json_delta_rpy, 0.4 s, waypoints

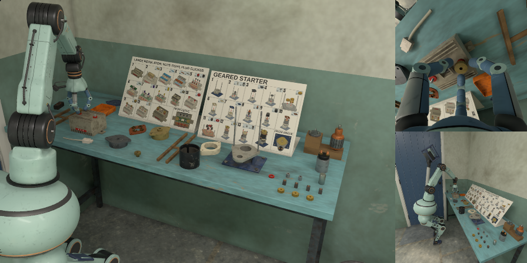R 404 206 96, 0 0 -100, 89 46 0, 35, tips 0 -26 146, 22 13 147, -22 13 146. Base. Camera -837 -961 783, 81 38 -44, 43 -90 1

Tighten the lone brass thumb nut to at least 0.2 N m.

{"arm": {"position": {"x": 0.0, "y": 0.0, "z": -2.3}, "rotation": {"roll": 0.0, "pitch": 0.0, "yaw": 22.9}, "grip": 0.15, "thumb": {"thumb_x": 0.0, "thumb_y": 7.1, "thumb_z": 0.0}, "index": {"index_x": -6.7, "index_y": -4.6, "index_z": 0.0}, "middle": {"middle_x": 6.4, "middle_y": -3.4, "middle_z": 0.0}}, "base": {"forward": 0.2, "left": -0.2, "turn_left": 0.0}}
